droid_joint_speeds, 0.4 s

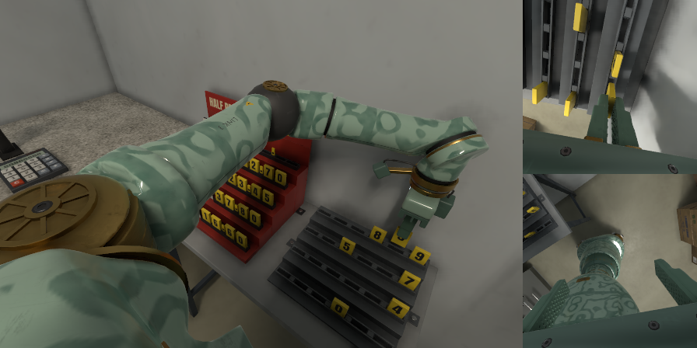R joints 135 41 -80 117 -97 133 -144, 313 -153 427, 0 0 -100, 0 -100 0, 110. L joints 97 32 -97 80 -120 99 -56, 561 190 130, 0 0 -100, 96 29 0, 7. Torso joints 324. Base. Head 56 38. Camera 120 71 552, 44 65 -62, 83 -56 0

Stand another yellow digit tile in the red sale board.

[0.00, 0.00, 0.00, 0.00, 0.00, 0.00, 0.00, 0.00, 0.37, 0.35, -0.04, 0.26, 0.07, 0.29, -0.24, 1.00, 0.000, 0.000, 0.000, 0.000, 0.00, 0.00]
